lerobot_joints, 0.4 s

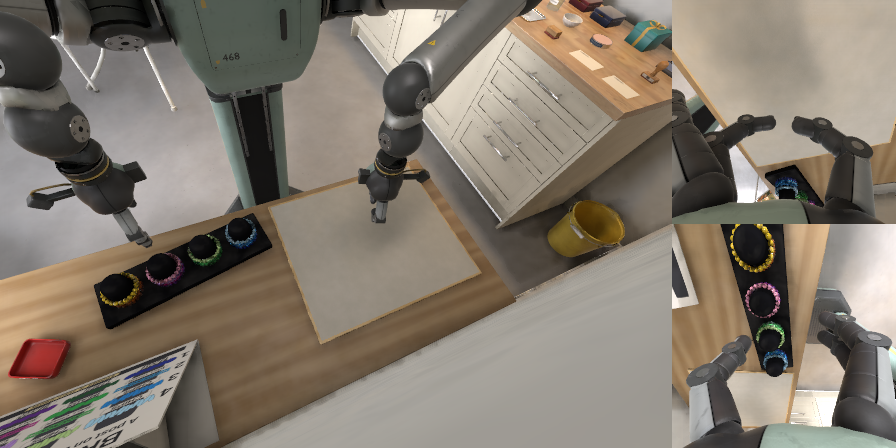R joints 141 64 -129 134 -83 22 -34, 379 -322 185, -2 -1 -100, -99 -14 2, 78, tips 0 -48 145, 23 47 147, 0 47 147, -23 99 133. L joints 114 33 -115 115 -71 13 -32, 476 153 111, 0 0 -100, 93 -37 0, 16, tips 0 18 129, 23 -103 129, 0 -16 130, -23 -103 129. Torso joints 737. Base. Camera 780 -141 713, -42 28 -86, 40 91 9
{"right_j1.pos": 141.4, "right_j2.pos": 63.7, "right_j3.pos": -128.7, "right_j4.pos": 133.8, "right_j5.pos": -83.2, "right_j6.pos": 21.6, "right_j7.pos": -34.4, "right_grip.pos": 62, "right_thumb_x.pos": 0.0, "right_thumb_y.pos": -48.5, "right_thumb_z.pos": 145.0, "right_index_x.pos": 23.0, "right_index_y.pos": 46.5, "right_index_z.pos": 146.8, "right_middle_x.pos": 0.0, "right_middle_y.pos": 47.0, "right_middle_z.pos": 146.8, "right_ring_x.pos": -23.0, "right_ring_y.pos": 98.6, "right_ring_z.pos": 132.7, "left_j1.pos": 113.7, "left_j2.pos": 33.4, "left_j3.pos": -115.3, "left_j4.pos": 114.8, "left_j5.pos": -70.8, "left_j6.pos": 12.8, "left_j7.pos": -32.3, "left_grip.pos": 13, "left_thumb_x.pos": 0.0, "left_thumb_y.pos": 17.6, "left_thumb_z.pos": 128.9, "left_index_x.pos": 23.0, "left_index_y.pos": -102.6, "left_index_z.pos": 129.0, "left_middle_x.pos": 0.0, "left_middle_y.pos": -16.2, "left_middle_z.pos": 130.3, "left_ring_x.pos": -23.0, "left_ring_y.pos": -102.5, "left_ring_z.pos": 129.3, "t1.pos": 736.9, "forward.pos": 0.0, "left.pos": 0.0, "turn_left.pos": 0.0}

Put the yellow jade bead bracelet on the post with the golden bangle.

{"done": true}
